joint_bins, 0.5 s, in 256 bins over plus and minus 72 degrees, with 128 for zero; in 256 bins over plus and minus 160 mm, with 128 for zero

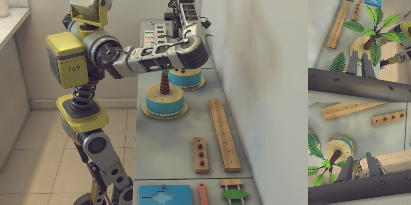R joints 122 55 -93 119 -63 101 94, 344 -206 362, 2 1 -100, -48 -88 -1, 32. L joints 113 28 -119 69 -19 80 88, 483 70 329, -32 -63 -71, -88 47 -2, 11. Torso joints 454. Base. Camera -409 -1335 1001, 40 74 -54, 87 -48 -1

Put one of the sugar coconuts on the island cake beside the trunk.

123 188 137 149 105 120 19 74 128 128 128 128 128 128 128 26 128 128 128 128
